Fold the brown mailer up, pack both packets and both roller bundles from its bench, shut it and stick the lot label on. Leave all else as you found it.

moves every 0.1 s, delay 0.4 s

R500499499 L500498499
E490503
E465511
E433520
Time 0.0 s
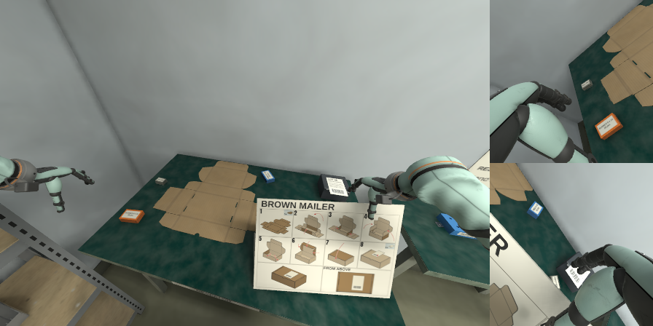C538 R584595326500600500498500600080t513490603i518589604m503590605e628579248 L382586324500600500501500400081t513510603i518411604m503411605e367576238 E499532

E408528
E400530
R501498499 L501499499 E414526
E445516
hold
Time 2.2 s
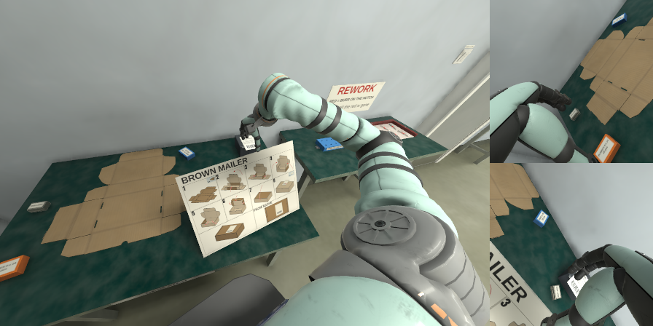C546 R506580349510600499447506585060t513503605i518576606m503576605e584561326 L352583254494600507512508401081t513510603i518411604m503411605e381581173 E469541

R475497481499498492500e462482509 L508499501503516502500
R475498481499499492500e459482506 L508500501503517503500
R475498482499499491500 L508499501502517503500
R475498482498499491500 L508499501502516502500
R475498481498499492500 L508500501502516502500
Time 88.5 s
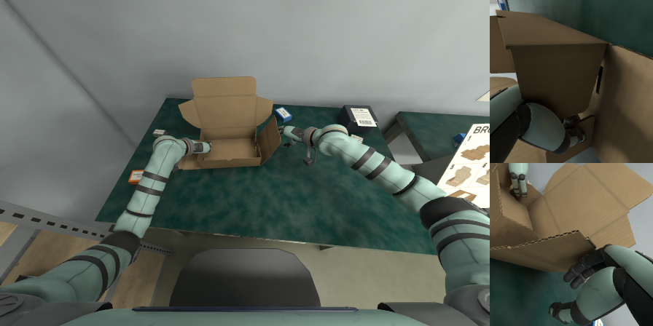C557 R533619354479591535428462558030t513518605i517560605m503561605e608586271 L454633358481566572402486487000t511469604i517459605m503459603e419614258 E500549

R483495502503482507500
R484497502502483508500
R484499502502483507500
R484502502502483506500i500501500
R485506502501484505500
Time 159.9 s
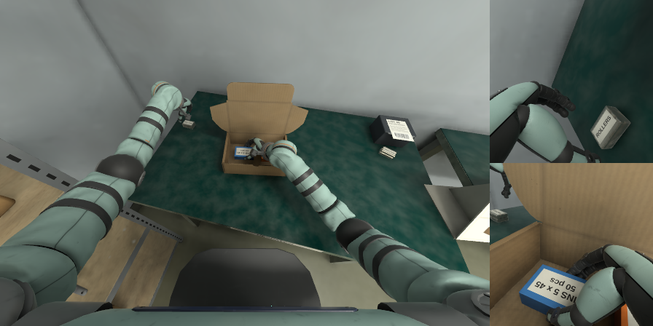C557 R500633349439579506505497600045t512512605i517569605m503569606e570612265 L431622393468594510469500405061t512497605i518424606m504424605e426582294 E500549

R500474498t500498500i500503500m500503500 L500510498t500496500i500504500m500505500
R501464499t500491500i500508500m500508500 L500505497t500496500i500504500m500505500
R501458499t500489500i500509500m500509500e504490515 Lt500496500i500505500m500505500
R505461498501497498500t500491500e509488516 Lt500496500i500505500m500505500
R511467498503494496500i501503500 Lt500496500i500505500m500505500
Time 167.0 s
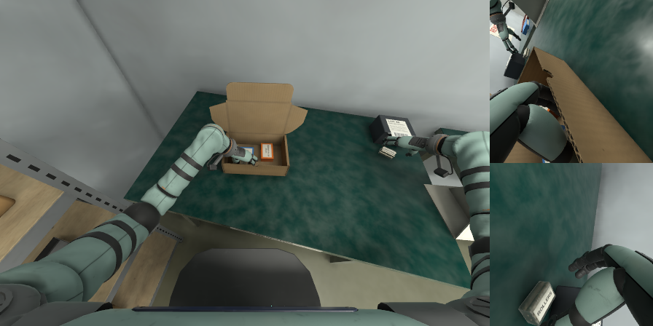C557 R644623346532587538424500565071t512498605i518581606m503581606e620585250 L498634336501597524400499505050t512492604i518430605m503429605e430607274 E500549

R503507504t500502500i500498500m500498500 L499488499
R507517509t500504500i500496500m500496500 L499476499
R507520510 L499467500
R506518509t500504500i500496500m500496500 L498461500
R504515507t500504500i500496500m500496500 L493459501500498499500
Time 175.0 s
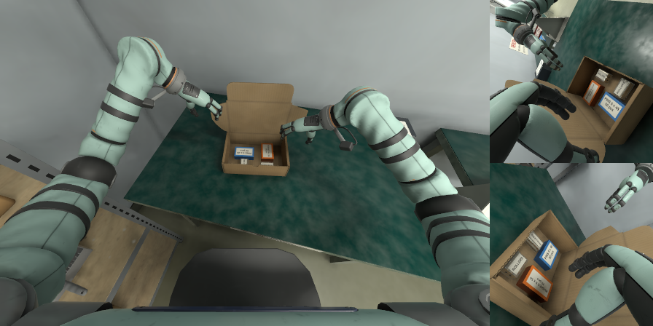C557 R542598338498597524404491526071t513497605i518581606m504581605e606586272 L468585349503596527401499516053t513494604i518428605m503428605e411579291 E500549

R491492504501484494500 L504495501501508503500
R488493503502483493500 L504495501501508503500
R489493503502483493500 L504495500501509503500
R490492503501483494500 L505495500502509503500
R490492502501483494500 L505496500502509503500
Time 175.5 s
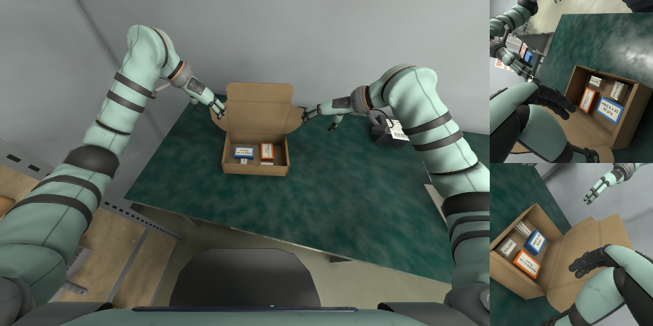C557 R554588343497597525403491522071t513497605i518581606m504581605e612577272 L471583350502596528406492534053t513494604i518428605m503428605e415573295 E500549

R490492502502483494500 L504495502501508503500
R490492503502483494500 L504496504501507502500
R489492503502484494500 L504496505501506502500
R489492503501484494500 L504496507501504502500
R490492503501484494500 L504497509501503501500
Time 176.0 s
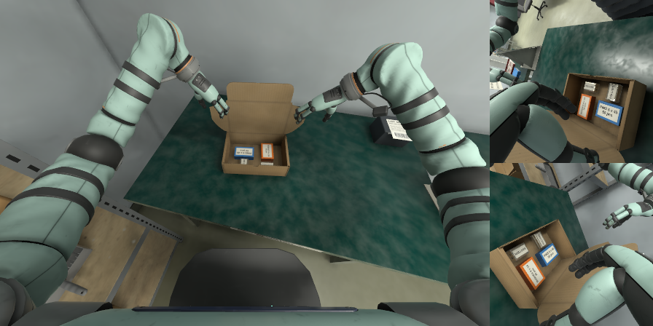C557 R549585344500596527400502493071t513497605i518581606m504581605e608572280 L474582351502595530413486548053t513494604i518428605m503428605e418569298 E500549

R491493506502485495500 L503498511
R492494511501488496500 L503498513500502500500
R493496518501492497500 L503498514
R495497523501496498500 L504498515
R495497527501498499500 L504498515
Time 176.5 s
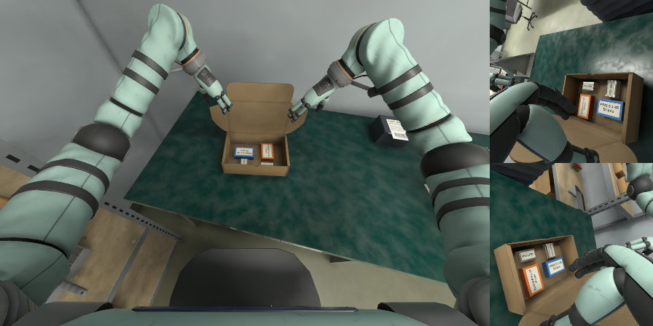C557 R544581347501595530408513463071t513497605i518581606m504581605e600565289 L477581356502595531418483555053t513494604i518428605m503428605e424565301 E500549

R496498528 L503498513
R498498517 L501498507
R499498504 L500498501
hold
hold
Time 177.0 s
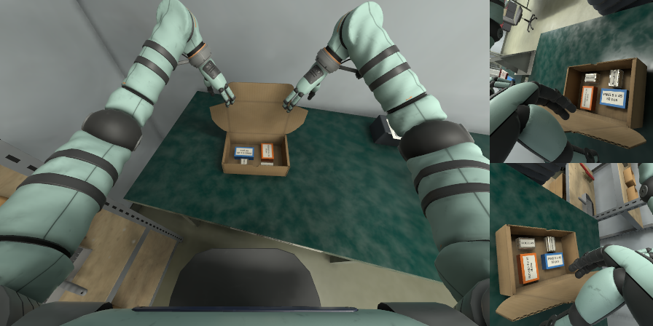C557 R541580359501595530414516452071t513497605i518581606m504581605e589559297 L479580364502595530419484557053t513494604i518428605m503428605e433558304 E500549

L499498498
hold
hold
R500499499
R500499498
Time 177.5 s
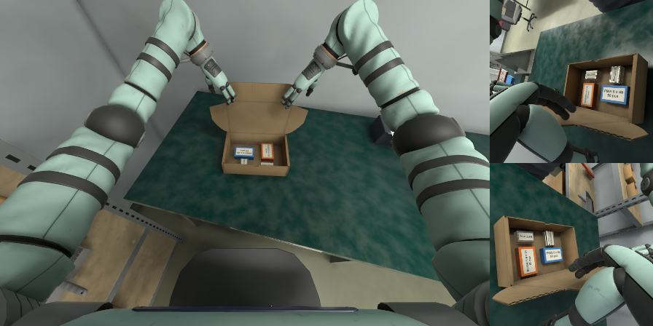C557 R541580363502595531414517453071t513497605i518581606m504581605e585557299 L479580366502595531419483557053t513494604i518428605m503428605e436556304 E500549

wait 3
R500509499500501500500t500506500i500496500m500495500 L500509498500499500500t500497500i500502500m500501500
R500520499t500511500i500490500m500490500 L500520498t501491500i500505500m500502500
R500524499500501501500t500505501i500498500m500499500 L500523498500498500500t500496500i500502500m500501500
R500523498500502501500t500515500i500491500m500495500e496519497 L500523498500498499500t500501500
R500521498500503501500t499502500i500498500m500496500 L500521498500498499500
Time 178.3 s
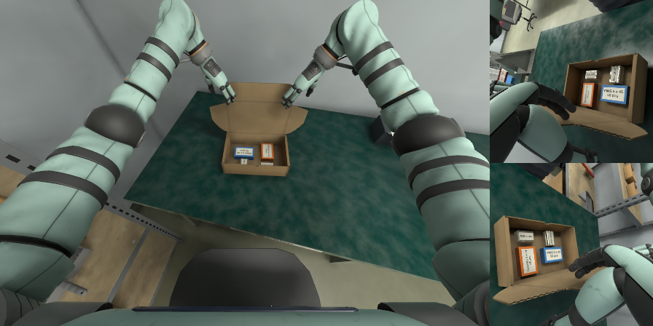C557 R541581363502595531413517453071t513498605i518581606m504581605e585559299 L479581366502595531419483556053t513494604i518428605m503428605e435557304 E500549

R499518497500504501500 L500518497501496499500i500499500
R499510496501509502500t500503499i500497499 L500511496501491497500e497518494
R499503495501513504500t501516498i500489499m500494499 L499503495500487495500e493518493
R499499495500515505500t502527494i500482497m500491498 L499499494499485495500m500500501
R499498495500516506500t501495500i500503500m499500500 L500498495499483495500
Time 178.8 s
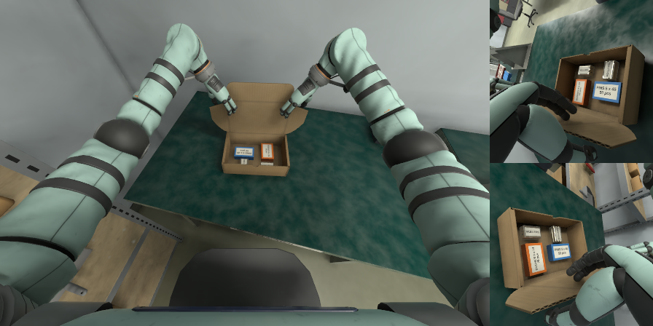C557 R541593362501595531412515456048t513511605i518571606m504573605e585566297 L479593366502595530417484554048t513491604i518430605m503430605e435564302 E500549

R499497496501517506500t501486501m499501500 L500498496500483494500
R498497496501517505500t501479501m499503500 L500498496500484494500t502500500m498501500
R497497496500517505500t502486500 L500497495500483494500
R497497495501517506500t503492500m498502500 L501496495500483494500t503500500
R497497495501517506500 L502497495500483494500t504499501
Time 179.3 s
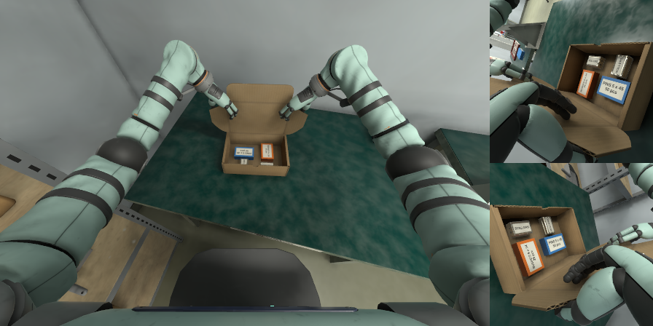C557 R541596361502595531403509478028t512523603i518559604m504569605e590573292 L479596364501595530406491532050t511492604i518430605m505429605e430574299 E500549

R496497495501517506500t503507501i500496500m499498500 L503497495500483494500m497501500
R495497495501516506500t502520499i500489499m500494499 L504497494501483494500
R494497494501516506500t503532496i500482497m500491498 L505497494501483494500t504499500
R491497494500517505500t503529495i500484497m500492498 L507497494500483494500
R488498494500516505500t501494501i500509501m500503501 L510497493500484494500
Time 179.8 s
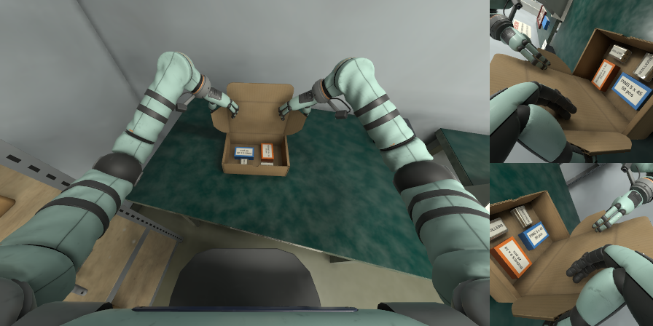C557 R540595359502595531400499509057t511501604i518570605m504571605e595578287 L480595362501595530400501502050t511492604i518430605m505429606e424582294 E500549

R483497495501514505500t500483502i500516503m500508502 L514498493500486495500t503500500m499497500
R483497496501509503500t500479501e490509502 L514498494500490497500e511508497
R491498497500504501500t502486499i500506500
Rt504493499 Lm499495500
R500499499
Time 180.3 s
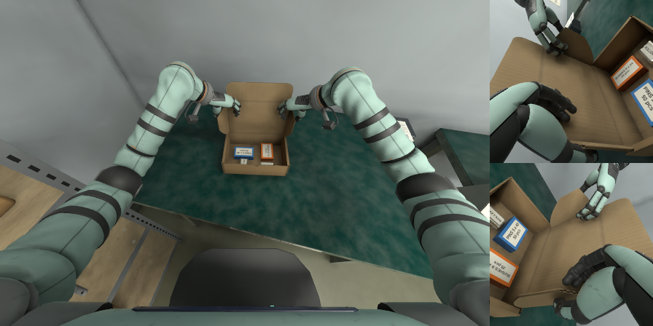C557 R536595356502595531409489539023t513523603i518555603m504563604e597583282 L484594359502595531405511471049t513492605i518430605m503432605e423588289 E500549

R500498499t503501500 L500498499500500500500m500495499
Rt502503501 Lt503498499
Rt502504501 Lt503497500
Rt502505501 Lm500497500
Rt502506500 Lt502497500
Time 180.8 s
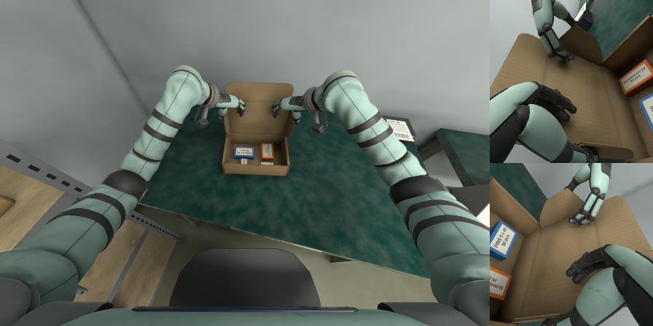C557 R532594356502595531413486547057t512500604i518570605m504570605e596585282 L488594358502595531408514463051t513493605i518430605m502430605e425590288 E500549

Rt502506500 Lt502497500m500498501
Rt501506500
R499499499t501506500 L501499498
R497499498500501501500t500506500 L503499498500499500500m500500501
R493499499t500506500 L506499498m500501500
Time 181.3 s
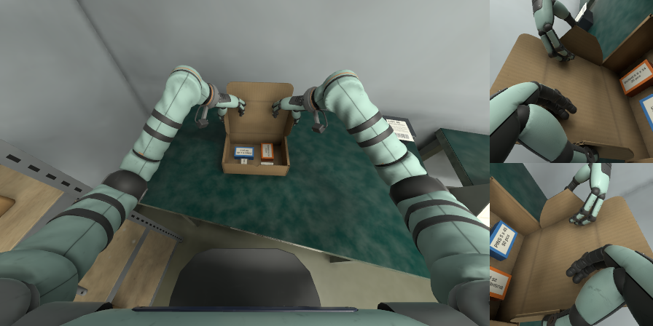C557 R532594356502595531413486547054t514504604i518570605m504571605e596585283 L487594358502595531408514462052t513493604i518430605m503428605e425590288 E500549

R487499500500500500500t500506500 L513499498500501501500t502497500m500502500
R484499501500499499500 L516499498500502501500
R489499500t500506500 L511499499
R497495499 L502495499t501496500
R504484498501502501500 L495484498500498500500
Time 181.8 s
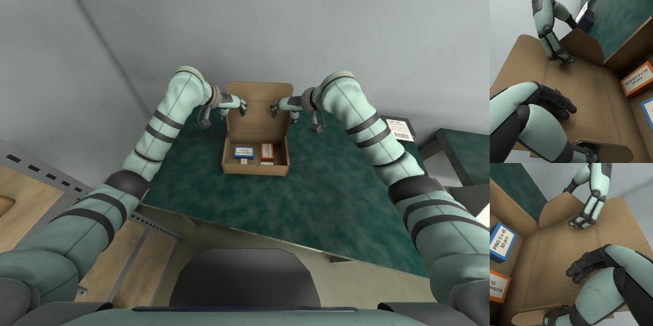C557 R530594356501595531413486548051t514507604i518570605m504571605e595585283 L489594358502595531409514462052t513493604i518430605m503428606e426591289 E500549

R508473498501504502500t500503500 L491473498500496499500
R509469497500504502500 L490469499500496498500
R508473497500503501500 L491473499500496499500
R504485498500502500500t500499500 L495485499t499500500
Rt500497500 Lt499502500
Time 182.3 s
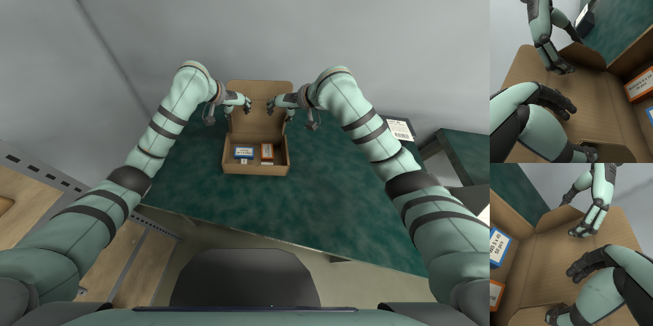C557 R528590356502595531414485549047t513510604i518570605m504571605e593583285 L492590358501595531409514461050t514491604i518430605m503429605e428589290 E500549

R500498500 Lt499503500
Rt500497500
Rt500499500 Lt499499500i500501500m500501500
R499496495499504502500t500494500i500505500m500505500 L494496499497499496500t500495500i500505500m500505500
R497491490497511505500t500489500i500511500m500511500 L486493500492498491500
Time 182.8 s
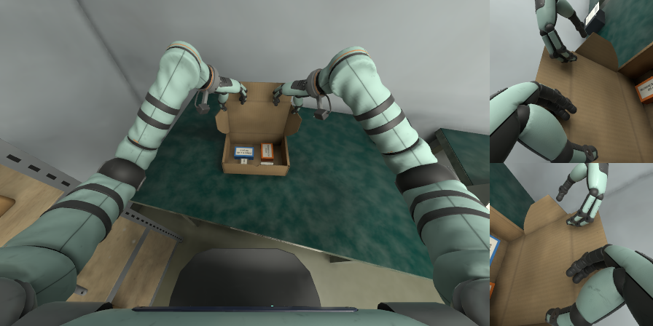C557 R531582356502595531416484552048t513510604i518570605m504571605e596578287 L489582358501595531411515457049t513491604i518430605m503429605e426584293 E500549

R495487488496515507500t500484500i500516500m500516500 L480492500489497488500t500496500i500504500m500505500
R495486487496515508500t500485499m500515500e499499501 L479492500488496488500t500491499i500505499m500503499e492500498
R496486487496515508500i500508499e499499502 L479492501488496488500t500499500i500501500m500502500
R496487487495515507500e499495503 L480492501489496487500t500492499i500506499m500504499
R495487490496516507500 L480493501489496488500t500503500i500499500m500500501
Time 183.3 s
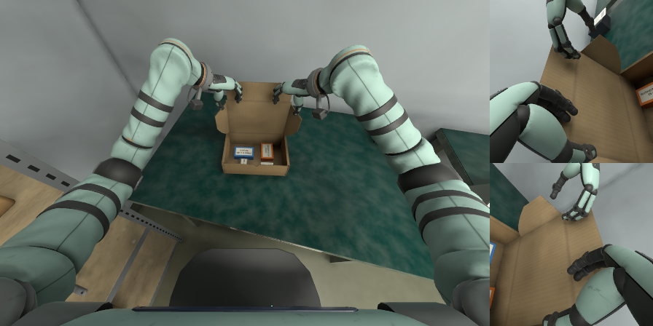C557 R530580353500596528423482561063t513502605i518578606m504578606e596577286 L485580358509597523413519454042t513488604i518434605m503433606e424584293 E500549

R494487493497516506500 L480493500488496488500m500499500
R493488497498516505500 L480493500488496488500i500497501
R492488501499516504500 L479493501489496488500
R491489506500517503500 L480494502489496488500
R490490509501518502500 L482494503489496488500
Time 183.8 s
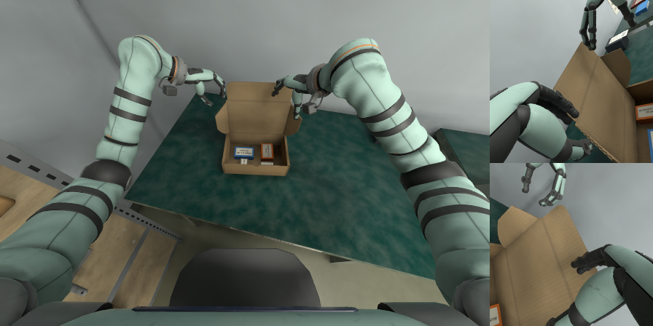C557 R527573347494597522448478582080t513490603i518589604m504590606e597575287 L475577358531595503423527443033t513483604i518438605m503436605e418583291 E500549

R489490512501518501500 L486497514491497491500
R488490514501517500500 L494503529495499495500
R489490515502517500500 L500505527
R490491515502518501500
R492492509502513500500 L501499501
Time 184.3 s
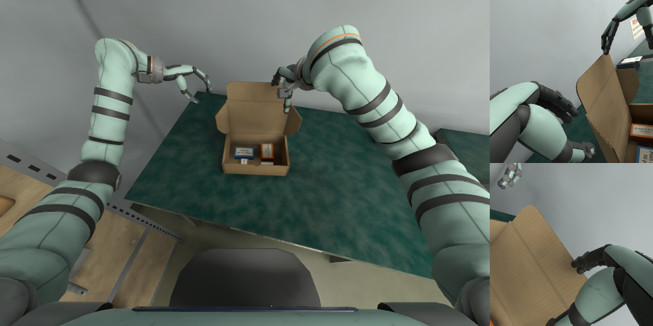C557 R523568351495597523478477595080t513489603i518589604m504590606e591569294 L465574360552584487434530431038t513486604i518435606m503435605e413582290 E500549

R496495501502505500500
R500497498501501500500
hold
hold
hold
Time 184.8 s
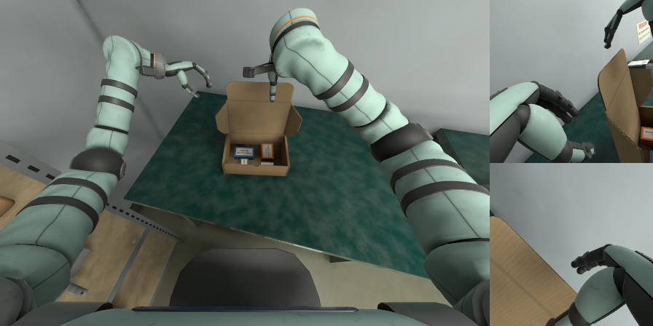C557 R517564358502597526505474597080t513489603i518589604m504590606e578563300 L464576369554583484435530430038t513486604i518435606m503435605e417577294 E500549

hold
L501498498
hold
hold
L501498498
hold
